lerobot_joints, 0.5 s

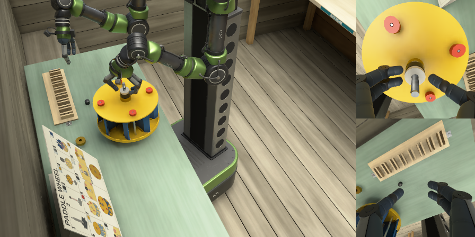R joints 23 1 124 40 -107 126, 447 -300 202, 0 0 -100, -64 -77 0, 49, tips 0 -33 146, 12 33 147, -12 32 147. L joints -22 -6 133 18 -91 159, 400 56 208, -1 -1 -100, 66 -75 0, 45, tips 0 32 129, 12 -30 130, -12 -31 131. Torso joints 669. Base. Camera 978 1082 1230, -45 -54 -71, -77 64 -1
{"right_j1.pos": 22.8, "right_j2.pos": 1.2, "right_j3.pos": 124.4, "right_j4.pos": 40.2, "right_j5.pos": -106.8, "right_j6.pos": 125.7, "right_grip.pos": 39, "right_thumb_x.pos": 0.0, "right_thumb_y.pos": -33.3, "right_thumb_z.pos": 145.8, "right_index_x.pos": 11.5, "right_index_y.pos": 32.7, "right_index_z.pos": 146.6, "right_middle_x.pos": -11.5, "right_middle_y.pos": 32.4, "right_middle_z.pos": 146.6, "left_j1.pos": -21.5, "left_j2.pos": -5.9, "left_j3.pos": 133.1, "left_j4.pos": 17.9, "left_j5.pos": -90.5, "left_j6.pos": 159.2, "left_grip.pos": 36, "left_thumb_x.pos": 0.0, "left_thumb_y.pos": 31.8, "left_thumb_z.pos": 129.3, "left_index_x.pos": 11.5, "left_index_y.pos": -30.2, "left_index_z.pos": 130.3, "left_middle_x.pos": -11.5, "left_middle_y.pos": -30.6, "left_middle_z.pos": 130.6, "t1.pos": 669.5, "forward.pos": 0.0, "left.pos": 0.0, "turn_left.pos": 0.0}

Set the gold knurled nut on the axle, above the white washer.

{"right_j1.pos": 13.8, "right_j2.pos": 1.7, "right_j3.pos": 119.4, "right_j4.pos": 37.5, "right_j5.pos": -100.7, "right_j6.pos": 126.5, "right_grip.pos": 44, "right_thumb_x.pos": 0.0, "right_thumb_y.pos": -37.3, "right_thumb_z.pos": 145.8, "right_index_x.pos": 11.5, "right_index_y.pos": 35.7, "right_index_z.pos": 146.6, "right_middle_x.pos": -11.5, "right_middle_y.pos": 36.4, "right_middle_z.pos": 146.6, "left_j1.pos": -16.0, "left_j2.pos": -5.8, "left_j3.pos": 136.3, "left_j4.pos": 19.0, "left_j5.pos": -94.0, "left_j6.pos": 160.8, "left_grip.pos": 36, "left_thumb_x.pos": 0.0, "left_thumb_y.pos": 32.8, "left_thumb_z.pos": 129.5, "left_index_x.pos": 11.5, "left_index_y.pos": -30.0, "left_index_z.pos": 130.2, "left_middle_x.pos": -11.5, "left_middle_y.pos": -30.9, "left_middle_z.pos": 130.7, "t1.pos": 669.5, "forward.pos": 0.0, "left.pos": 0.0, "turn_left.pos": 0.0}
